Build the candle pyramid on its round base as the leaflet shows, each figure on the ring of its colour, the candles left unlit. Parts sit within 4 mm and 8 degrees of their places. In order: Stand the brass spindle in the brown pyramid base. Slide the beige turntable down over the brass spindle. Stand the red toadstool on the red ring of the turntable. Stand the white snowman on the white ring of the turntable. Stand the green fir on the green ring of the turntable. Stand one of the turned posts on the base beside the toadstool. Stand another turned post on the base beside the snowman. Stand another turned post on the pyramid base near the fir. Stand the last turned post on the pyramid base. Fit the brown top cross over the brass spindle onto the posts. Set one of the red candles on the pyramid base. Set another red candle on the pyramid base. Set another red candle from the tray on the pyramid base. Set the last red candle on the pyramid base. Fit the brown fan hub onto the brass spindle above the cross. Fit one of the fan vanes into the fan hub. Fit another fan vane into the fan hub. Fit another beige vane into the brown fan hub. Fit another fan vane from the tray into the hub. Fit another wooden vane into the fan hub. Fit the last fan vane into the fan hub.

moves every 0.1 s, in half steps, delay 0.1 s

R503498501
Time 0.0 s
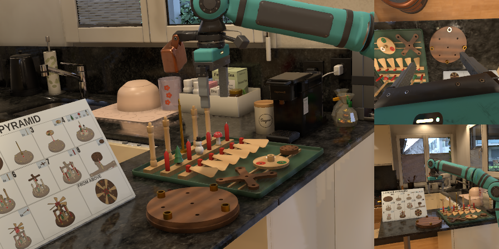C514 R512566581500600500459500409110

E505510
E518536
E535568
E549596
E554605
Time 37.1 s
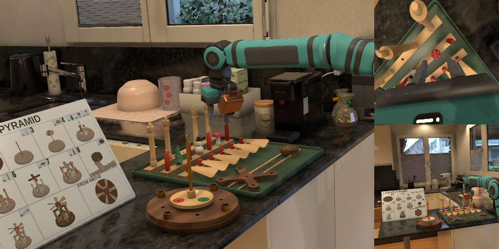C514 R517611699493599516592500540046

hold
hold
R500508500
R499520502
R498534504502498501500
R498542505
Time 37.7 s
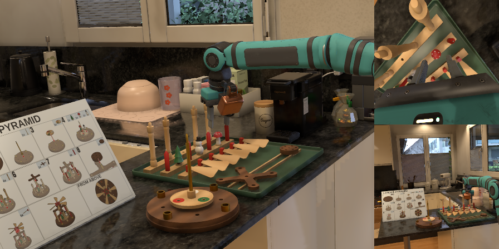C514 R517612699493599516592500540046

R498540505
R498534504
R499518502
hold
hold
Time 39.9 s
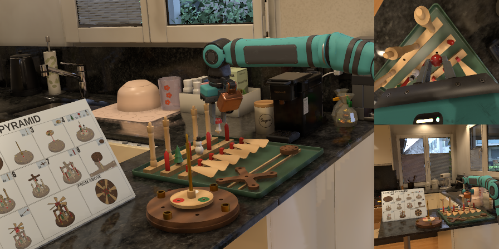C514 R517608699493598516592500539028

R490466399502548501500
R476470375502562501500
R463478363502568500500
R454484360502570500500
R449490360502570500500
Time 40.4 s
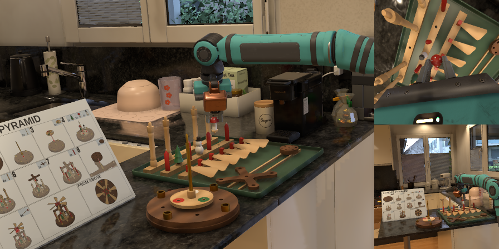C514 R512602674501598519600500498028

R445494362502568500500
R443496362502568500500
R441500361501566498500
R440502360501566497500
R442504360499564498500
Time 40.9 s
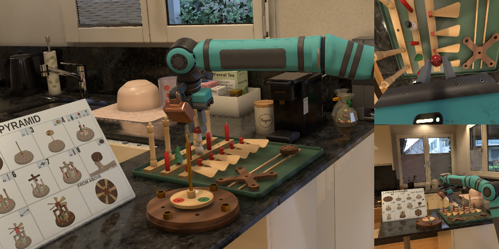C514 R499601643512597519585500447028

R445506360500562500500
R450506358500558500500
R453508354499556501500
R459508354497554500500
R467510352496550502500
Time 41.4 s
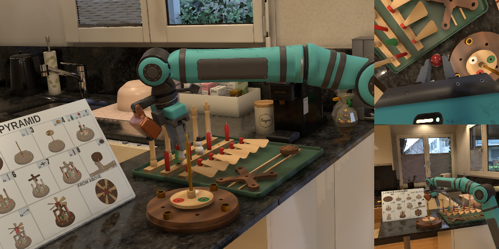C514 R487603610520597512551500414028

R480512351496546503500
R492512353496540505500
R507514367496530505500
R518516387496522507500
R520520423
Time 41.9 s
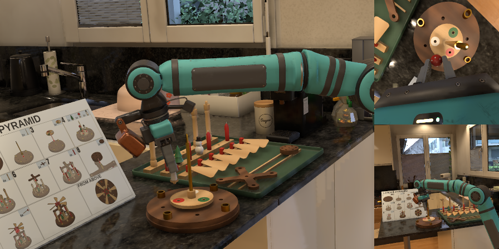C514 R483606577520598504521500402028

R518518453497506504500
R510514481
hold
R502498500500500502500
hold
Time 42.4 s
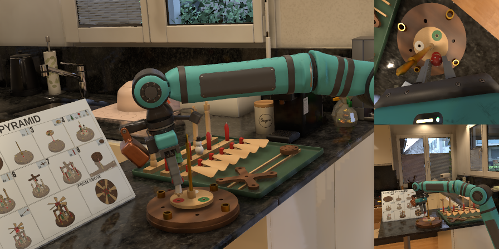C514 R486610569518598502517499402028

hold
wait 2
R503498505
R505496505
hold
R504496503
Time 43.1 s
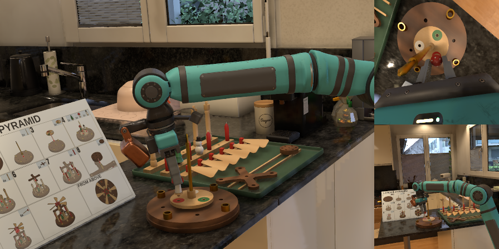C514 R486610569518598502517499402028

hold
hold
hold
R502498500
R502500500
R502506500
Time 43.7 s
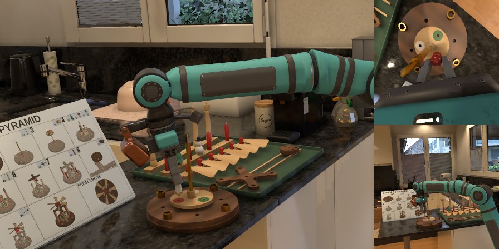C514 R486610569518598502517499402028

R502508502
R502510502
R502510500
R504510501
R504510501
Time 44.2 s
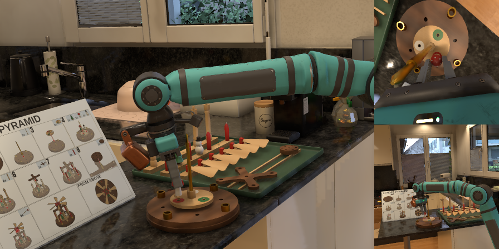C514 R486612569518598502517499402028

R504510501
R502506500
hold
hold
hold
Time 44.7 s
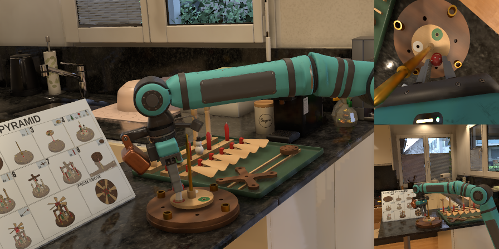C514 R486615569518598502517499402028

R502496502500500500512
hold
hold
R504498501
hold
hold
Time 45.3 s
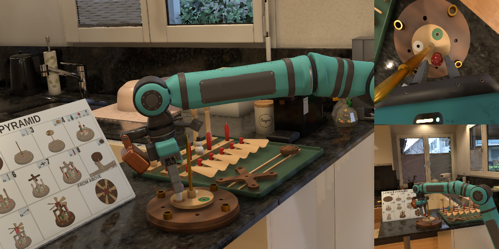C514 R486615569518598503517499402040

hold
R498466500
R496438501500502500500
R493422519500510502500
R494432544500524502500
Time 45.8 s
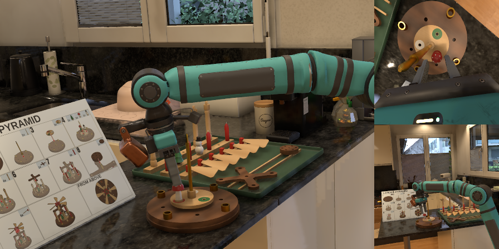C514 R485608569518598502517499401040

R499448583500546502500
R505464615500566500487
R513478637500582500500
R519486645500590500500
R525494644500596500500
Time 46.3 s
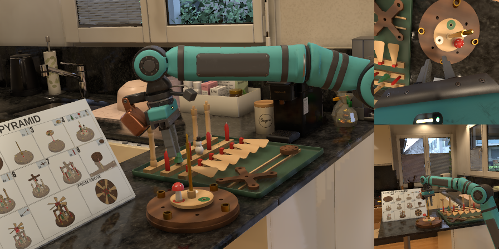C514 R485599592516599494472499404027

R527498646499598498500
R531504643499600498500
R531506644500598497500
R534506644501598499500
R532506645501598498500
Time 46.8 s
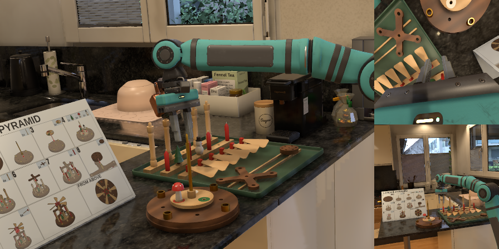C514 R491599625508598483412499452027

R533508646500596500500
R532508645500592500500
R531508646502588500500
R528510643502584500500
R524512632504572499500
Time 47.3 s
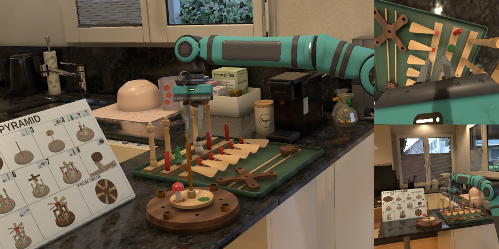C514 R498602658495598481403500525027

R518514612504558499500
R510514579504540498500
R504514548503524498500
R503508522502510499500
hold
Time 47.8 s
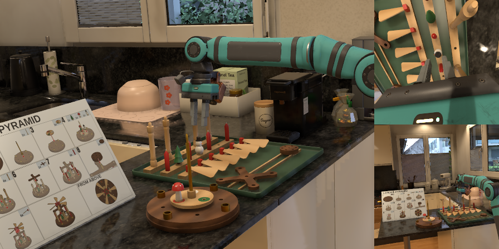C514 R501605679490598486419500558027

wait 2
R500498497
hold
R499498496
R500498493
hold
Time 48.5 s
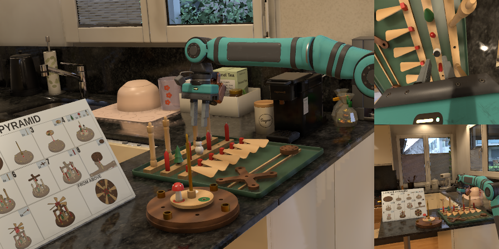C514 R501606679490598486419500559027

hold
hold
R500508497
R499518496
R498532494
R498540494
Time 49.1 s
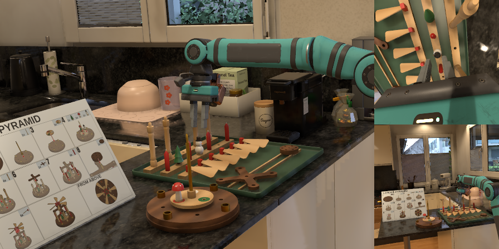C514 R501607679490598486419500559027

R498538494
R498530494
hold
R500504497
hold
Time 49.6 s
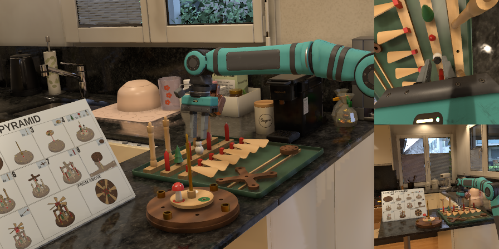C514 R500615678490598486419500559027

R502498499500500500473
hold
hold
hold
hold
